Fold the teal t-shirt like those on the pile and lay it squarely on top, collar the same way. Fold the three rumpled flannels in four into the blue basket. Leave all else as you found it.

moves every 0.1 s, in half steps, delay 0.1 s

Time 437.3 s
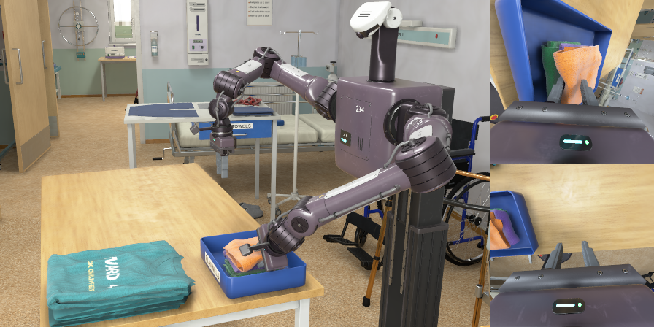C516 R480626660500600500465500594036e517542722 L508658577473562574479421558033e587572500

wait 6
L504494495
L507486485
L513476474498500499500
L517466465492500497500
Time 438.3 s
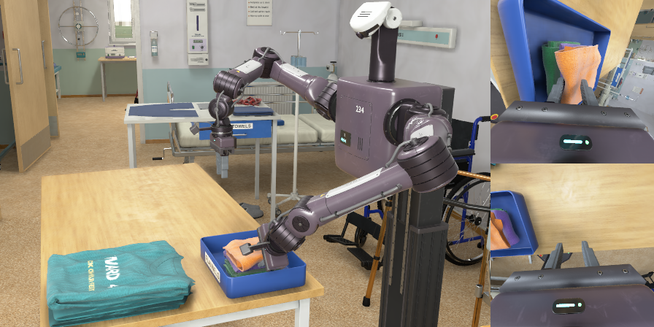C516 R480626660500600500465500594036e517542722 L508657575472562574479421558033e588571500

L517460462488500496500
L513458467485498493500
L509464479484492488500
L504474488485484483500
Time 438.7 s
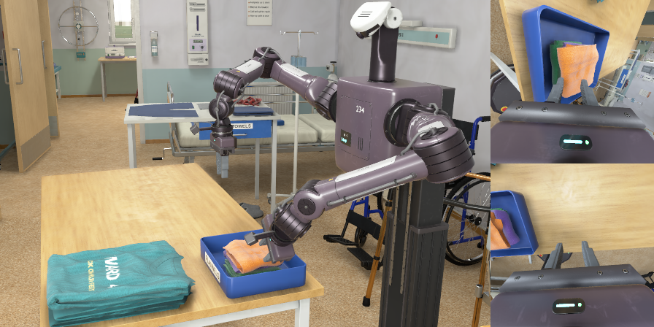C516 R480626659500600500465500594036e517542722 L511649567474568568475427564033e595565498

L502482494488480480500
L500484497487478477500
L498484496486478479500
L499482494486478479500
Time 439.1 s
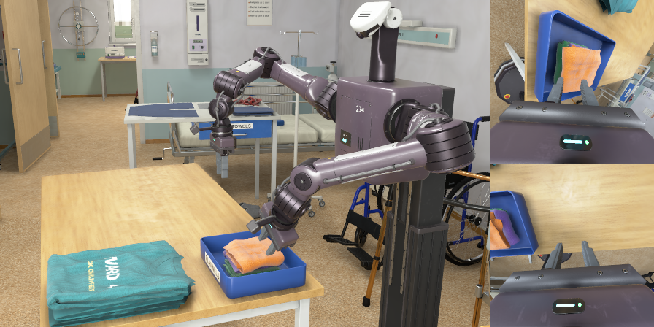C516 R480626660500600500465500594036e517542722 L511644565476579557456439566033e594561499

L501480496486478479500
L499478494488478480500e468470515
L501478496488478480500
L501478496486478479500
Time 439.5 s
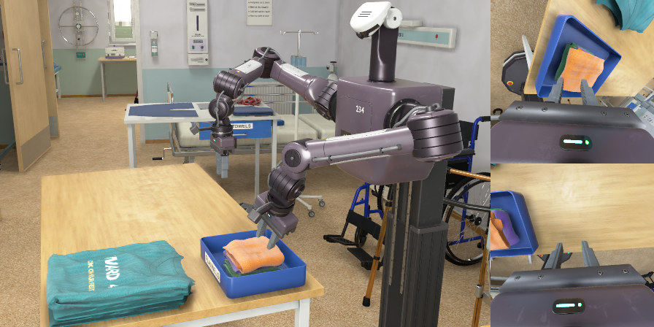C516 R480626660500600500465500594036e517542722 L511640564480587545436454562033e589556501

L501480496488476480500
L500480497490474484500
L500482497491472488500
L498482499492470491500
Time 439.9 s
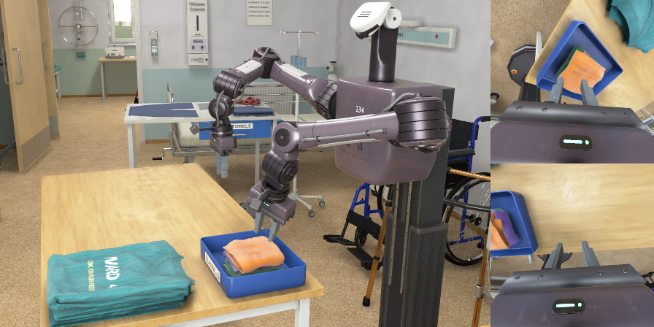C516 R480626660500600500465500594036e517542722 L510636563486593533420470552033e583551504

L499482502492470491500
L499484502492470491500
L498482503492470491500
L498482506492470491500
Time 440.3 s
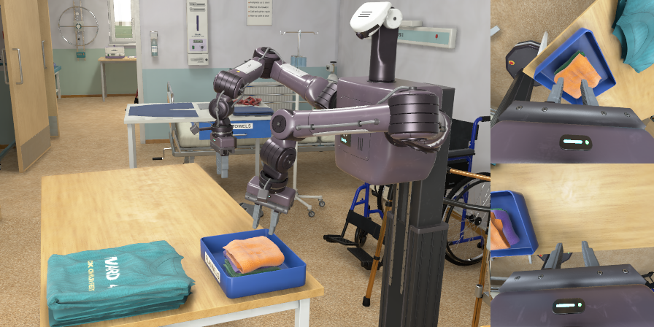C516 R480626660500600500465500594036e517542722 L510632563486596524408479533033e580548506

L497482508492470491500
L497480508492470491500e470478525
L497478508492470491500
L497480508492468491500
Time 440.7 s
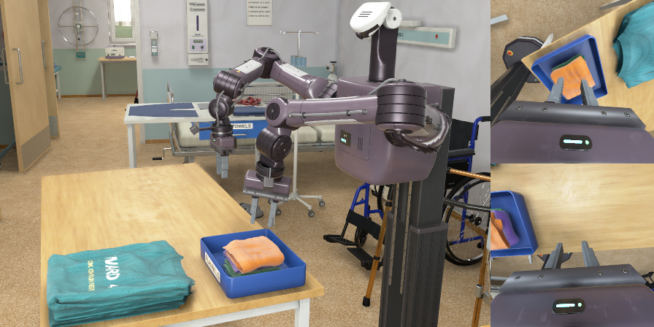C516 R480626660500600500465500594036e517542722 L508628564489598515402487512033e575544510

L497480510493468489500e468478531
L496478512493470489500e470466538
L496478512492470491500e472462542
L497478510492470491500e475462544
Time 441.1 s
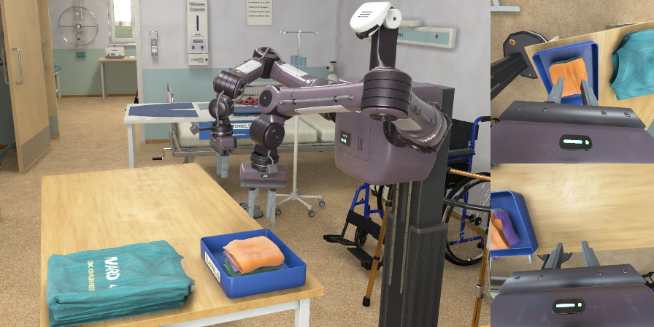C516 R480626660500600500465500594036e517542722 L507624567494600507401495489033e569539517

L497480510493474492500e479464542
L499484507495478493500e485468539
L499488504495484496500e489476530
L502494501497492498500
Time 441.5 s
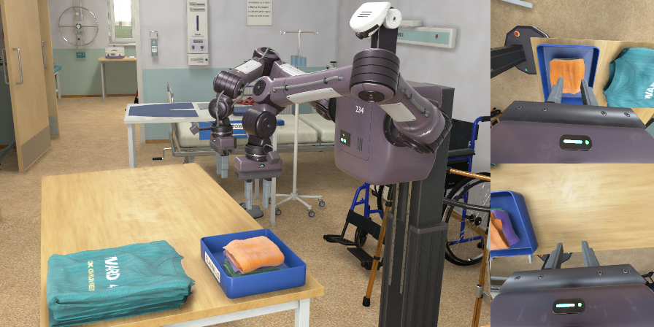C516 R480626660500600500465500594036e517542722 L506620569499600501405499469033e565530525

hold
L504498498
hold
hold
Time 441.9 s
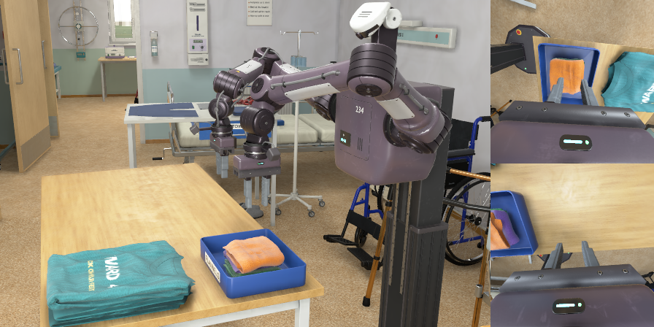C516 R480626660500600500465500594036e517542722 L506619569500600500406500465033e565529527

L503500500
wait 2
L502500497
hold
L504500498
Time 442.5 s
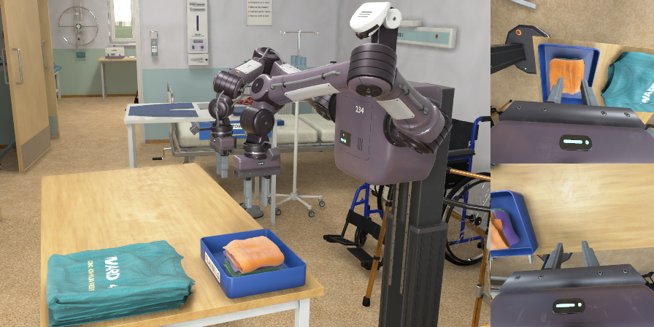C516 R480626660500600500465500594036e517542722 L506619569500600500406500465033e565529527

hold
hold
hold
hold
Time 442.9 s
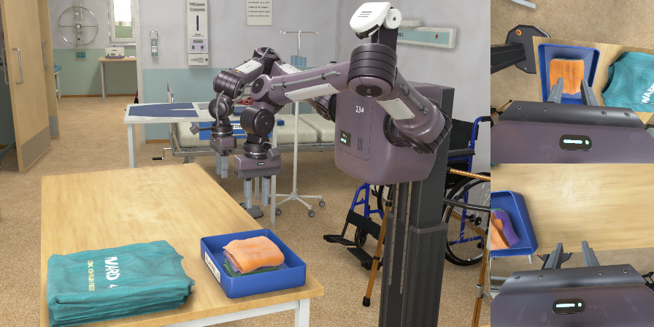C516 R480626660500600500465500594036e517542722 L506619569500600500406500465033e565529527

hold
hold
hold
hold
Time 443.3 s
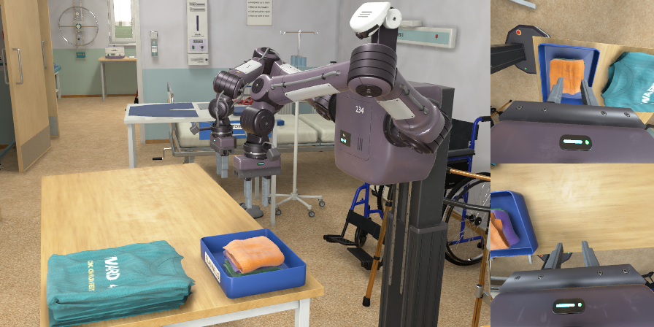C516 R480626660500600500465500594036e517542722 L506619569500600500406500465033e565529527

done
